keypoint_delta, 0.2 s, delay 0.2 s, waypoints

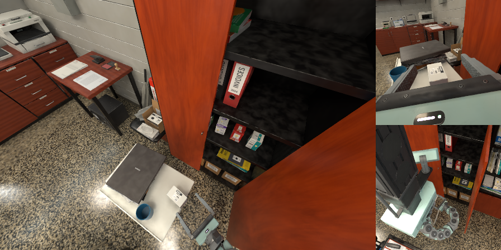R 2 760 74, -63 20 75, 74 -13 66, 110. Base. Camera 1231, 0 81 58, 100 0 0

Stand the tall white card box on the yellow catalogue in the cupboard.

R523548501495525456474554480 B500500500
